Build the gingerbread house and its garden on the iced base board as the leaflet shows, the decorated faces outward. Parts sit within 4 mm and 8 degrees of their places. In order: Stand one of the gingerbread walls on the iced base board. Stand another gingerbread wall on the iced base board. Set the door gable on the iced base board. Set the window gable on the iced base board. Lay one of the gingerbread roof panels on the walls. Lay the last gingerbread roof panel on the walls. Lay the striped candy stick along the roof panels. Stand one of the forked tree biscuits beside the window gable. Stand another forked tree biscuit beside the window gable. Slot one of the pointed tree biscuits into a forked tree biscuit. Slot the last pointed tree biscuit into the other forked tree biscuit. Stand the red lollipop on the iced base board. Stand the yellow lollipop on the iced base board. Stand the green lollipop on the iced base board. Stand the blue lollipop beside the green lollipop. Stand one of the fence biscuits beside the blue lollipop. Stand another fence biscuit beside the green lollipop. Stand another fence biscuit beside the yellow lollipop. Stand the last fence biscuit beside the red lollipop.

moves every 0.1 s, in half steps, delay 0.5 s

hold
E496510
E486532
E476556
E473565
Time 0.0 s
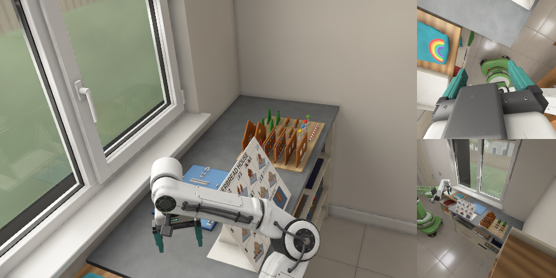C533 R459699428500600500599500510094e532681411

E479552
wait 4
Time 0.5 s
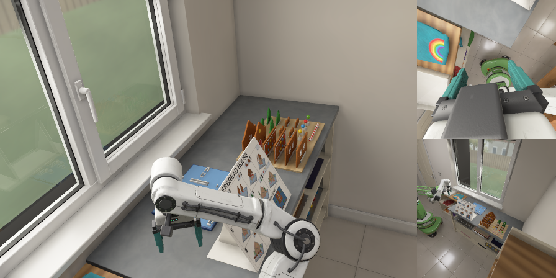C533 R459699428500600500599500510094e532681411

hold
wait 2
R500498500
R500492500e500492500
R500484500e500484500
R500478500e500478500
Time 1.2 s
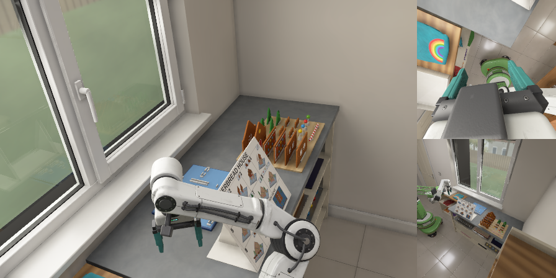C533 R459699428500600500599500510094e532681411

R500474500e500474500
R499466498e500468500
R499460498e500462500
R500456500e500458500
R502450499e499454498
R500448500e497454499
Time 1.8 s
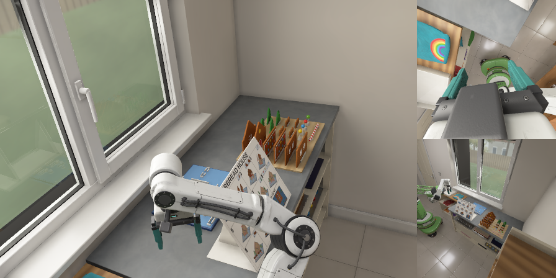C533 R459695428500600500599500510094e532679411

R500452500e497456499
R500458500e500458500
R502460499e502458499
R500460500e502458499
R500458500e500460500
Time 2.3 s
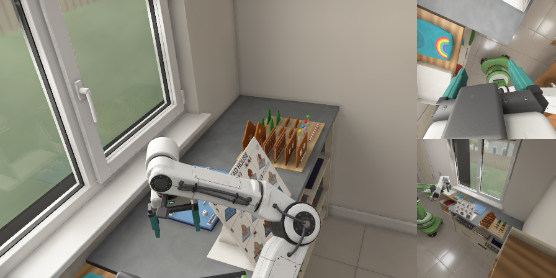C533 R459682428500600500599500510094e531665411

R500460500e500460500
R500458500e500460500
R500460500e500460500
R499460498e500460500
R500460500e501460502
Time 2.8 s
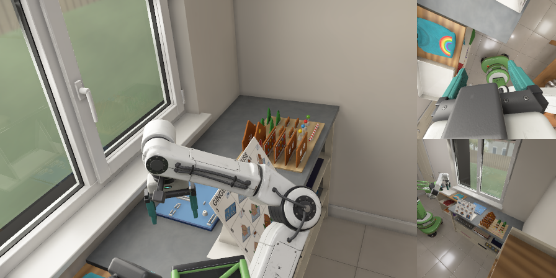C533 R459671428500600500599500510094e531654411

R500456500e500458500
R500458500e500458500
R499460498e500460500
R500460500e500460500
R500460500e500460500
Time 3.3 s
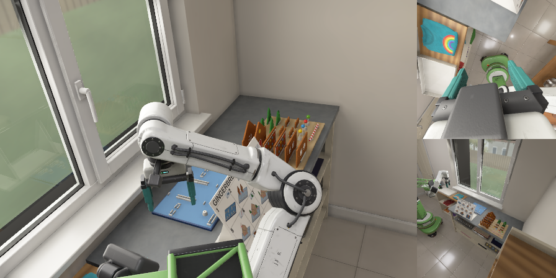C533 R459660428500600500599500510094e531643411

R502458499e500460500
R502460499e500460500
R500460500e500460500
R500460500e500460500
R499460498e500460500
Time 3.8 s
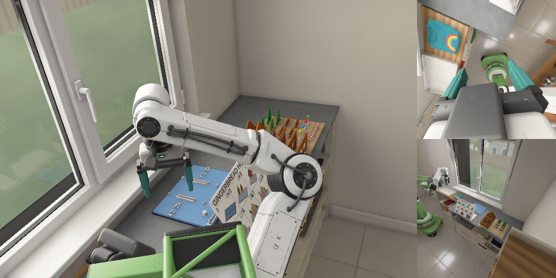C533 R459650428500600500599500510094e531635411

R499460498e500460500
R500458500e500458500
R500458500e500458500
R500456500e500458500
R500456500e500458500
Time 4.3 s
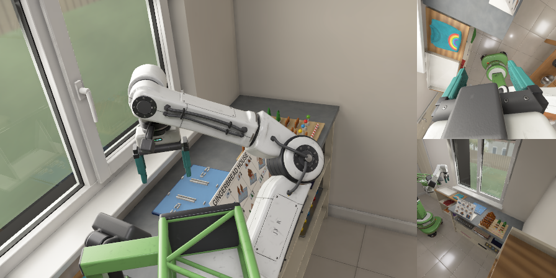C533 R459639428500600500599500510094e531624411

R500456500e500458500
R500458500e500458500
R500460500e500460500
R500460500e500460500
R502458499e500460500
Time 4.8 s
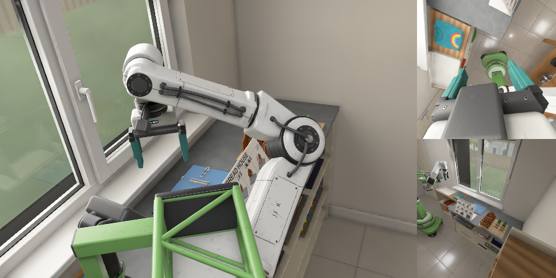C533 R459627428500600500599500510094e531610411

R501460497e501460502
R499458498e500458500
R500458500e500458500
R500458500e500458500
R500460500e500458500
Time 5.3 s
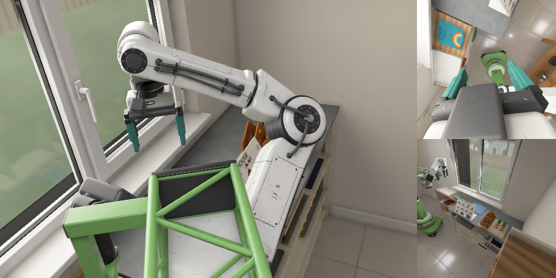C533 R459616428500600500599500510094e531599411

R500462500e503460501
R500468500e504464502
R500476500e504472502
R500482500e503482501
R502488499
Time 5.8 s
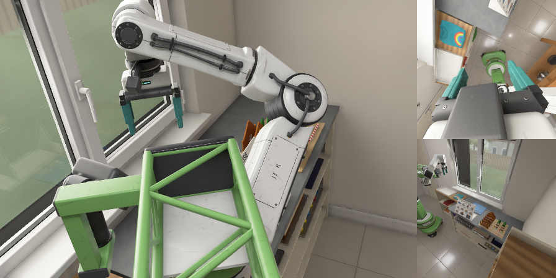C533 R459606428500600500599500510094e531590411

hold
R499496498
hold
hold
hold
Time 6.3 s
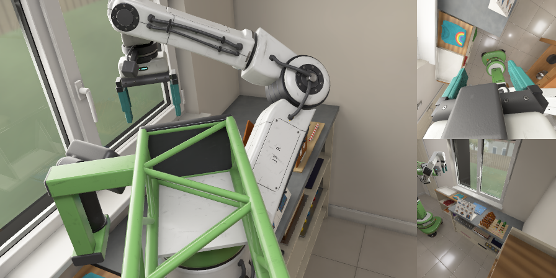C533 R459599428500600500599500510094e532582411

hold
R500500500
R498500501503498501500
R495500503
R493498504504496502500
R491498508507494503500
R489498509508494502500
R485498509511492503500
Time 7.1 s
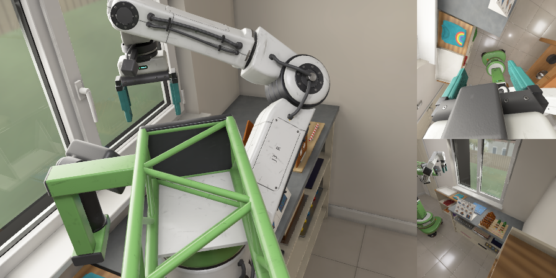C533 R459599428500600500599500510094e532582411

R483498510512490504500
R481498511514488503500
R478496513515488505500e494500506
R475494513517486506500
R473492514520484507500
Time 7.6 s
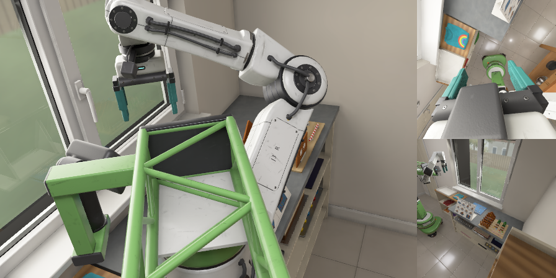C533 R457599430498600506599501515094e531582413

R470490516520482507500
R467488515522482506500
R464486514523480507500
R463484515526478508500
R460480515528476509500
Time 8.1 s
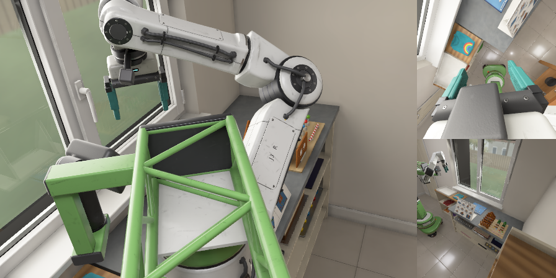C533 R450598434491597521596502529094e529584415

R459476513530476508500
R461472512532476507500
R461468512536474506500
R461466509538474505500
R464464510539474502500
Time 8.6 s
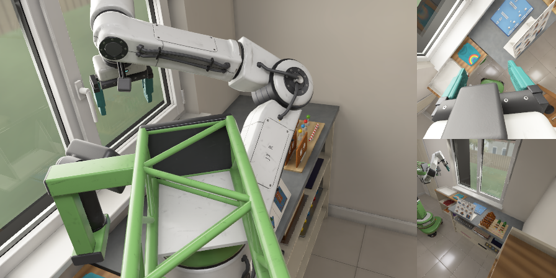C533 R440594438479590539588500547094e526586419

R469460511540476501500
R472458512544478499500e493512511
R478456513546478496500e493514511
R484454516549480492500e498512508
R495454519549486489500e503510505
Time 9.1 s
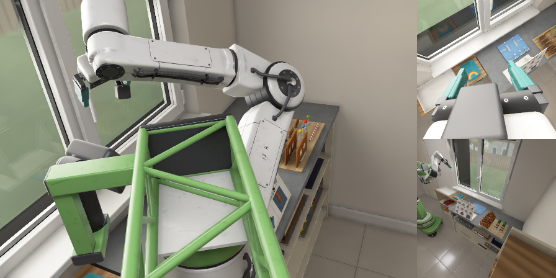C533 R431586441466574558577487563094e523588422

R503454521551490484500e505508501
R510456524552494478500e509508499
R516456527555498474500e512508497
R526458528556502469500e519508496
R535458531556508464500e522508494
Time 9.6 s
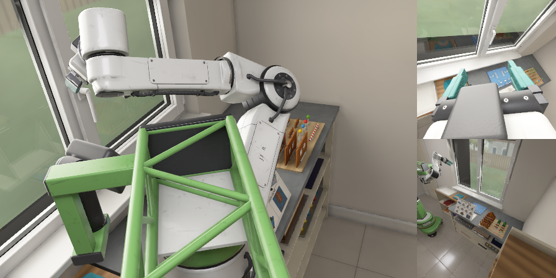C533 R425575445455548575562456565094e521591424

R541460529555514460500e523506491
R547464528555518455500e526508489
R555466525555524451500e530508487
R561468524551530446500e533508485
R565472519548534443500e532508483
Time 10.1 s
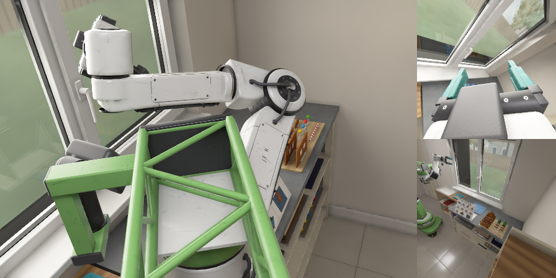C533 R430563452461517590544417535094e524593424

R569476514545540443500e534510482
R572480511542544442500e535512481
R574484507537548441500e536512478
R578486502534554440500e538512477
R581490498532560441500e537514476
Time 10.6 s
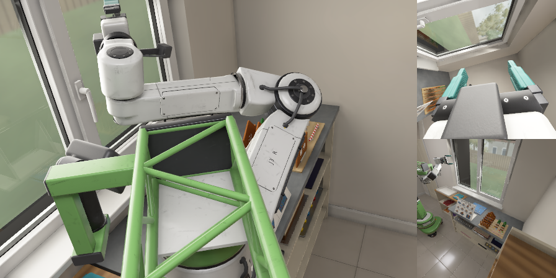C533 R444554459480484597501401484094e532595421

R580494494529562443500e537514473
R581498487527566444500e540520474
R577498477527566449500e537524476
R565498468528560457500e533528480
R548494460533544473500e524538493
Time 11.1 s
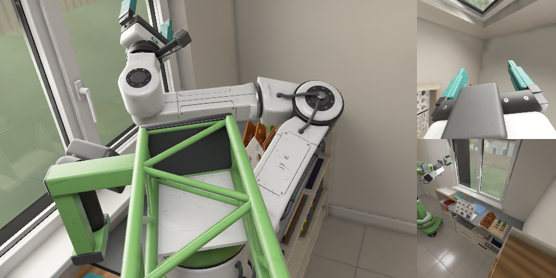C533 R464549461505454589439428466094e541598415

R527488456543516493500e510552513
R502480457551478516500e490568538
R482474462553444531500e468574556
R475474470548426537500
R477476477543422537500
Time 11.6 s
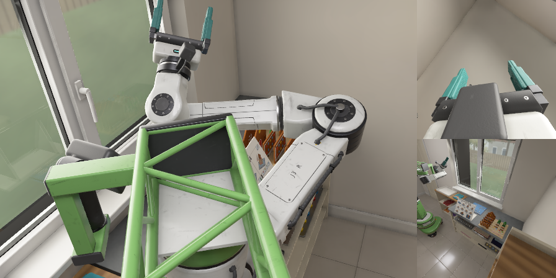C533 R483549455522427565404471500094e551603408

R480478482539424535500
R482482490536426532500e444560550
R485488495532428530500e443560546
R486492497531430528500
R487494498533430527500e439556534
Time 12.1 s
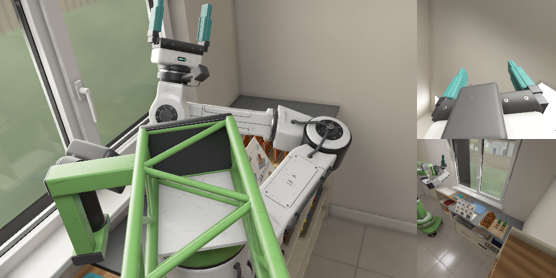C533 R482544445524410537421460454094e548620418

R488498503531432528500e432560534
R489502504530434526500e429556529
R491502501530436526500e430550523
R496504500531436528500e423550520
R500506496533438532500e420548518
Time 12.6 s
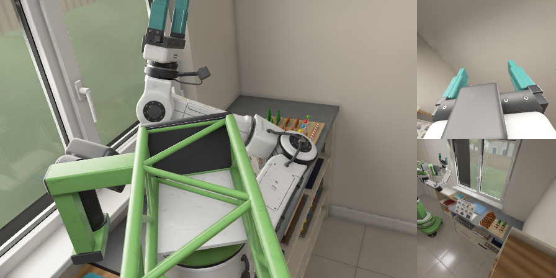C533 R477540443529408526482468407094e533634430

R512506486536438537500e410542514
R534506471539438546500e399532511
R558512453542442559500e398520510
R584524442541450569500e392506506
R604542440539456577500e397496503
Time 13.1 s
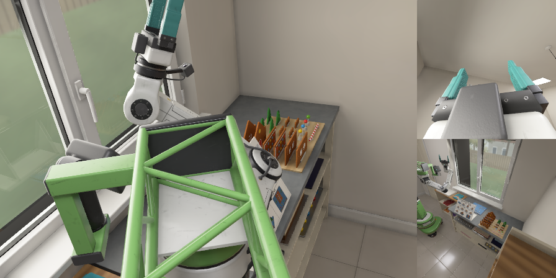C533 R475541444541411520549503413094e509652439

R611566448535464582500e401486499
R610584458528472581500e411480495
R603596473519478579500e421478493
R594602486509486574500e438476493
R587602494498494567500e455476494
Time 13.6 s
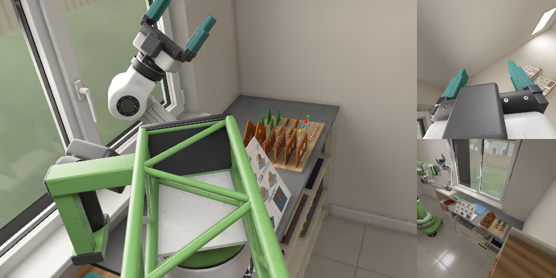C533 R490545433571432518567557452094e488656441

R587596497486500558500e474476499
R588588499476504549500e492474502
R591582499469506542500e510476505
R593576496462506537500e524476509
R594574490457502533500e529478510
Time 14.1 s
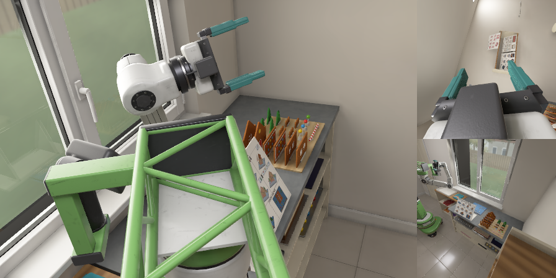C533 R517569426596489527518596477094e466653440

R592572487457500530500e538478510
R589572484459498529500e543482509
R582574481460494531500e543482509
R574576479462492530500e541482506
R567578479466490529500e540484504
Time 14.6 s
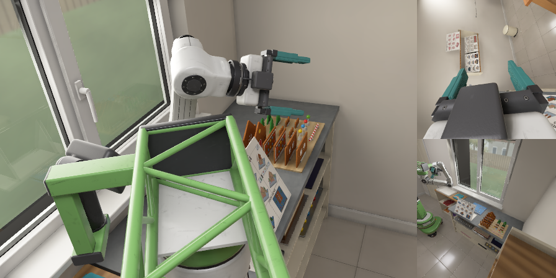C533 R541591425592534518478585453094e465647440

R559580478469488530500e533486504
R552580478472486531500e534486503
R544580480475484532500e536486502
R540578481478482529500e538488501
R534576482482482529500e533492501
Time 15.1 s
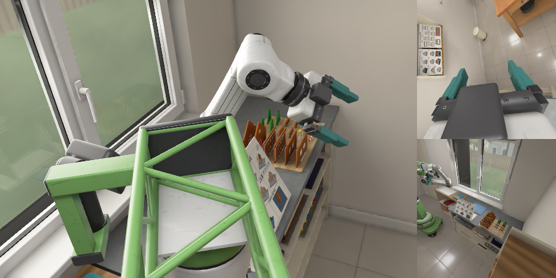C533 R565614420576565503461550423094e478642443

R526574482484482528500e532488499
R520572483486482527500e523490500
R517570485488480526500e525490499
R513566487491480524500e527490498
R510562489493482523500e527496498
